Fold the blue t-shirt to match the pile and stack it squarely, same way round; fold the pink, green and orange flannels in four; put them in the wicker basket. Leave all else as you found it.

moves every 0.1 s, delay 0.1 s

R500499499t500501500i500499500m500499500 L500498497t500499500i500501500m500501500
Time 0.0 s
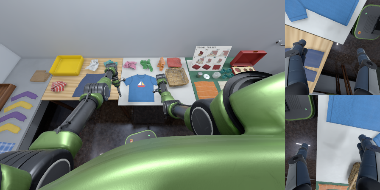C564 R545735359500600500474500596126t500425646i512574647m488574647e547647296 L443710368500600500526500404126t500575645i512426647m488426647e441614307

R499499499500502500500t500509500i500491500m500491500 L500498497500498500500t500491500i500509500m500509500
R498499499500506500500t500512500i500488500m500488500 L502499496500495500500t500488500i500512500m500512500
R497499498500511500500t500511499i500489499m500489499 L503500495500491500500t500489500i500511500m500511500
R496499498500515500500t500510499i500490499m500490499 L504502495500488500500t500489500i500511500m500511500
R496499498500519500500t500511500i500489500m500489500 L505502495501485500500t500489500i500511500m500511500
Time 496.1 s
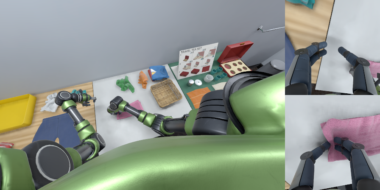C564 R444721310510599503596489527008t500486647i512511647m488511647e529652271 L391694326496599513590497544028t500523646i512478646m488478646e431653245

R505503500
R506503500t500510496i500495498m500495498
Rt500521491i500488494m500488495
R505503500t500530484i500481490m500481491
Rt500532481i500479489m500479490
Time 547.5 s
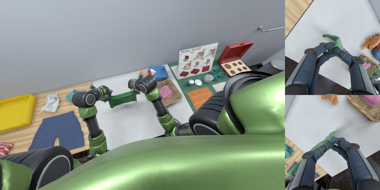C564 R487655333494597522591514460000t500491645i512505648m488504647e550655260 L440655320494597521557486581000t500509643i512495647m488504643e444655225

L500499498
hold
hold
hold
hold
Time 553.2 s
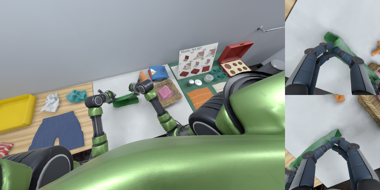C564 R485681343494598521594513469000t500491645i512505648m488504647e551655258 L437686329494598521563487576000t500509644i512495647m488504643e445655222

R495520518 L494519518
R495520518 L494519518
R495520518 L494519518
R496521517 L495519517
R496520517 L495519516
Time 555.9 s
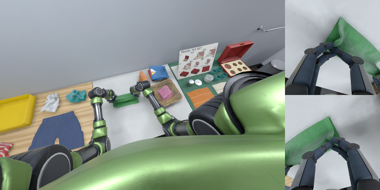C564 R485707346499600504598502481000t500491645i512504648m488504647e546655266 L433708335502600494575503567000t500508643i512495647m488504643e440654243

R506514487492495498500 L499510489489505496500
R506513488493495498500 L500509489489505496500
R505512489493496498500 L500509489490505497500
R505511490494496498500 L499507491492504497500
R504508493496497498500 L499506493494503498500
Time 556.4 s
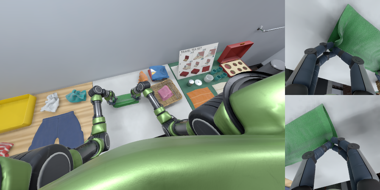C564 R487713341501600493599498487000t500491645i512504648m488504647e546655267 L433712330507597478580508560000t500509644i512495647m488504643e438653249

R504505495 L499503495496502499500
R503502497499499499500 L499501497
hold
R502500499
hold
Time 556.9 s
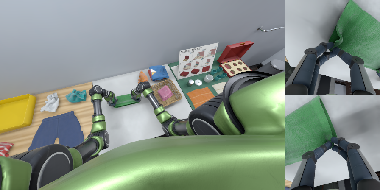C564 R487715339502599490599497490000t500491645i512504648m488504647e545655268 L433714329508596473581509557000t500509644i512495647m488504643e438653250

hold
R502502499 L499502498500501500500
R502504498500499500500 L500505497499501500500
R502506497 L500507497498502500500
R502507497500498500500 L501507497498502500500
R502507497 L501507497498502499500
R502507497500498499500 L501507496
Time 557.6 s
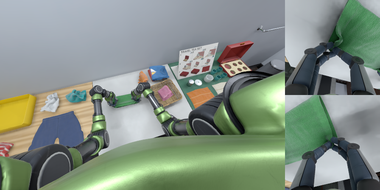C564 R487717339502599490600497492000t500491645i512504648m488504647e545655267 L434716328508595471583510556000t500509644i512495647m488504643e438653251

hold
hold
hold
hold
R503500500t500525485i500480488m500482489 L498500499t500480489i500519490m500509494
R504500500t500511493i500494494m500495495 L497500498t500492495i500506495m500496499
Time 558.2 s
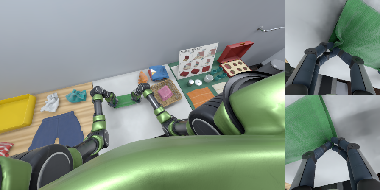C564 R488718338503599490600497493000t500491645i512504648m488504647e545655267 L434717327509595470583509555000t500509644i512495647m488504643e438653251

R505500500t500493499i500510498m500511499 L496500498t500508501i500490499m500481503
R506500500t500487501i500516500m500517501 L496500497t500513502i500485500m500482503
R505500500t500486502i500517501m500517501 L497500497t500514502i500485500m500481503
R504500500t500491501i500510501m500510501 L497500497t500508502i500491501
R504500499t500497500i500503500m500503500 L497500497500501500500
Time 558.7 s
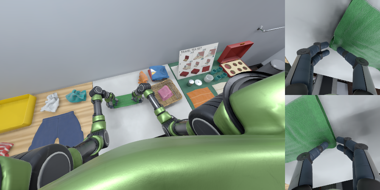C564 R489718339503599490600496493026t500478646i512521647m488521647e546655267 L432718327509595471583509555024t500522645i512479646m488482646e437653251

R504500499 L497500497
R506500499t500501500 L496499497t500499500
R508500500 L494499496
R512500500 L490499494
R515499500 L487499493
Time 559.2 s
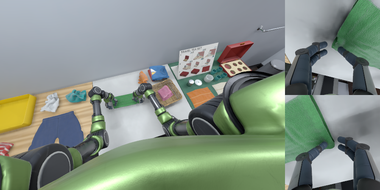C564 R492719339503599490600496493026t500478645i512521647m488521647e547655266 L430718325509595470584509554026t500522646i512479647m488479647e437653251

R517498501501499501500 L485498493502501501500
R518496502502498501500 L483496493504502501500
R517493503503497501500 L483493493506502501500
R514490502503497501500 L483490493506502501500
R510489501503497501500 L484488494506502501500
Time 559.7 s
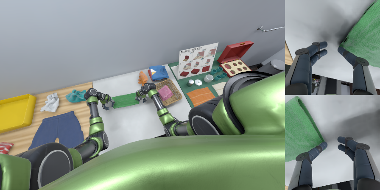C564 R499717340502600492600498496026t500478645i512521647m488521647e548655263 L423716323507597476585507553026t500522646i512479647m488479647e436653247

R506488501503497501500 L485488495506502502500
R504487501503497500500 L485487496506502502500
R503485501503497500500 L485486497506502502500
R502484501 L486485498506502501500
R502483501502497501500 L487484499505501501500
